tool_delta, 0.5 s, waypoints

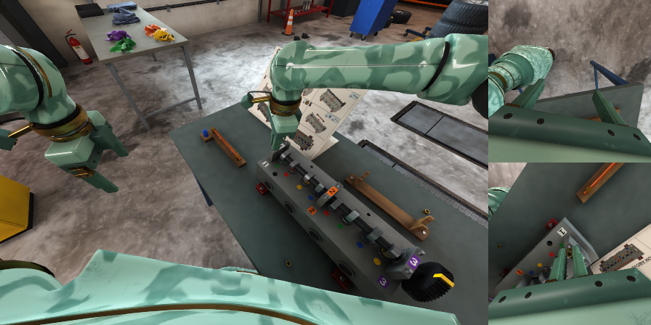R 91 351 328, 0 100 0, -11 0 99, 12. L -298 314 214, 0 100 0, -19 0 98, 92. Base. Camera 530, 0 80 59, 100 0 0

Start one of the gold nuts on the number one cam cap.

R499501513500500502488 L500500500 B500500500
